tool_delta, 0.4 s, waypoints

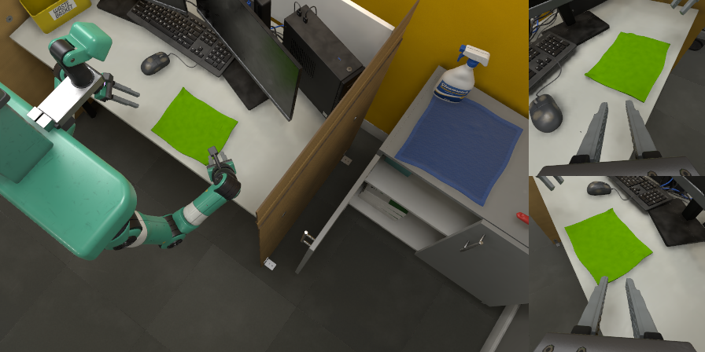R -153 1470 526, -21 75 63, 95 0 32, 30. L -436 1470 733, 67 75 0, -1 0 -100, 30. Base. Camera 2313, 0 95 30, 100 0 0

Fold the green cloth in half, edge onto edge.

R475461565517497481500 L490564578488497513500 B500500500
